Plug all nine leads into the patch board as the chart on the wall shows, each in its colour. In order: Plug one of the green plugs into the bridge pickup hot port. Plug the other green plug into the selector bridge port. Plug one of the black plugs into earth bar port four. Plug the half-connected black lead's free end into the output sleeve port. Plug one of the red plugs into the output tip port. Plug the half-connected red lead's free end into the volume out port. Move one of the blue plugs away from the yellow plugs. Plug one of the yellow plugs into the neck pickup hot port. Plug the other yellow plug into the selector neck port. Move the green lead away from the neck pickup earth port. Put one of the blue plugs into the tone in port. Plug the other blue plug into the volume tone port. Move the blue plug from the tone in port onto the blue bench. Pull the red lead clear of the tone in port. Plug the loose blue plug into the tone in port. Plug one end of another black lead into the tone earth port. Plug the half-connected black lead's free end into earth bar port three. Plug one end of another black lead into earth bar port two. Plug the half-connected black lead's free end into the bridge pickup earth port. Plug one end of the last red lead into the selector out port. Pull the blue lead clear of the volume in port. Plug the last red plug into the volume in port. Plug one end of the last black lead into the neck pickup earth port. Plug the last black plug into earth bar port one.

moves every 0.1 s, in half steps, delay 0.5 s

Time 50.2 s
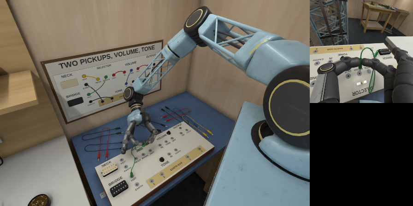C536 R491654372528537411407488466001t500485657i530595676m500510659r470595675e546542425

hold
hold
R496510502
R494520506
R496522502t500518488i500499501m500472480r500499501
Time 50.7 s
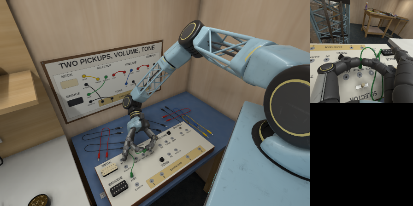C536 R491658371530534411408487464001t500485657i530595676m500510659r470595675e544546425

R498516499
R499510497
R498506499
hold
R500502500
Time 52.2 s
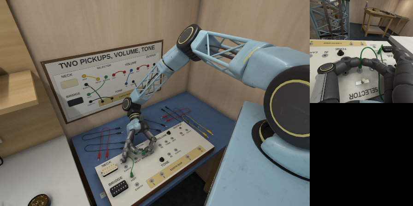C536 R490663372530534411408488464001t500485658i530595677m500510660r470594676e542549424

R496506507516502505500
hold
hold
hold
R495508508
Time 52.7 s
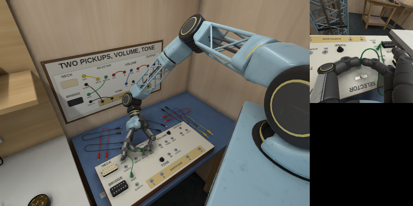C536 R489663373526548416407488464002t500484660i530595677m500510661r470594676e544540425

R494512510501500503500
R492518509
R494518506t500522484m500470477
R495522504
R495524504
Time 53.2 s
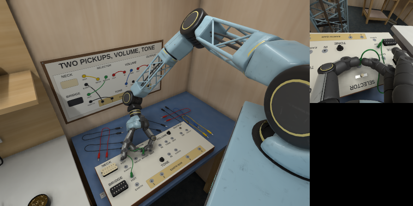C536 R489663374524553419407488464002t500484660i530595677m500510661r470594676e544536425

R495522504
hold
hold
R493514503t500520486i500503498m500473481r500502499
R493512503t500510492i500514492m500487490r500513494e493506500
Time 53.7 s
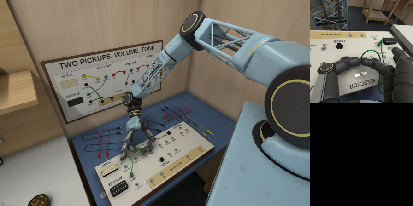C536 R488665374523553419408486464003t500483660i530595677m500509661r470595676e545539425

R493508503t500499497i500517491m500504497r500523487e494504499
R493506503t500495499i500522486m500510500r500522485e488502500
R496500502t500495498i500517487m500512501r500516487e489494498
R500492500t500495499i500512490m500508502r500509492
R499482506t500498499r500507494
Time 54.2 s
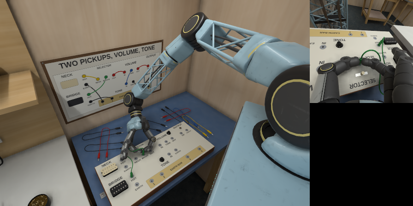C536 R488666374523553418408484464003t500483660i530596676m500509661r470597675e546539425

R497474517502502501500m500499500r500503497
R495458530503510502500m500499500r500503497
R498442537506520501500r500503497
R506436536509528501500r500503497
R510444530512534500500r500505496
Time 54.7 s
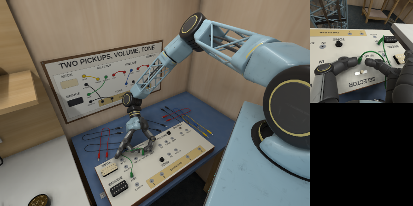C536 R488666375524554419408487464019t500478658i530623658m500520660r470621661e545538425

R516460527513536501500
R520478529514538500500
R519490530513538498500
R519496530513536498500r500502498
R519498530514536497500
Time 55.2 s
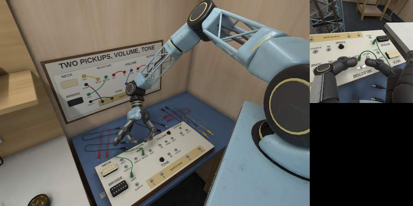C536 R487654382513558420404487475019t500478658i530624657m500519660r470621660e553527426

R520500529514536497500
R518498528514536497500e552464488
R519498530515536495500e546462486
R519498530513536494500
R518498528513536494500
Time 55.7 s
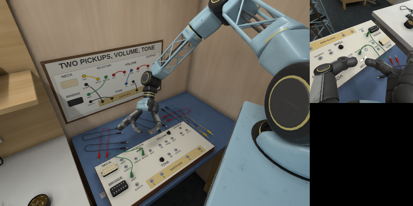C536 R490649389488568427401490506018t500478658i530624657m500519660r470624658e570512425

R518500528512536491500
R518498528512536491500
R515498528512534491500
R517498529511534490500
R515498528509536489500
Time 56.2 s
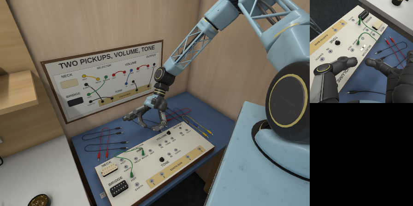C536 R495649398470577443408491537018t500478658i530624657m500519660r470623659e582502422

R516500527510536487500
R515500528510534487500
R514498527508534486500
R514498527507536488500
R515498528507534485500
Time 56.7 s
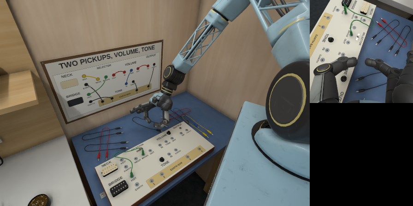C536 R499649407461585465425493566018t500478658i530624657m500519660r470623659e585490417

R515500528507534485500
R513500529505534484500
R514500527504534486500
R514498530502534485500
R513500529502534485500
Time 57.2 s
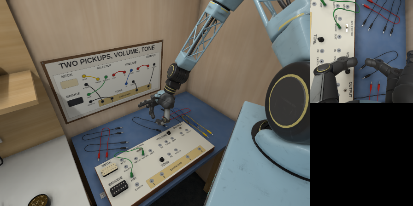C536 R503649414463591484450495586018t500478658i530624657m500519660r470623659e576480413

R511500531501534484500
R513502529501534484500
R513506529499534483500
R511516531499534483500
R510530532498534485500
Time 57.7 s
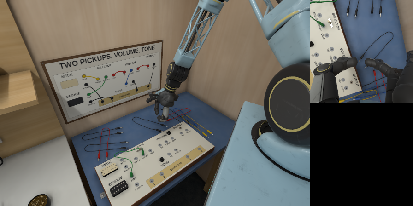C536 R508649422472596497479497598018t500478658i530624657m500519660r470623659e561473408

R511546531498534485500
R514556530496534483500
R510558525495534485500
R506554520494532487500
R507540516496524491500
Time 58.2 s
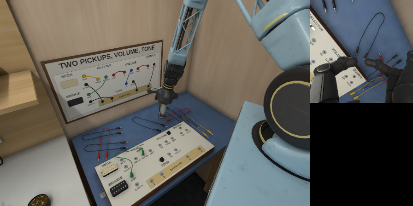C536 R511651431485599503510499599018t500478658i530624657m500519660r470623659e541472404

R503526511498516492500
R501512506500508496500
hold
R503500499
R503500499500500500500
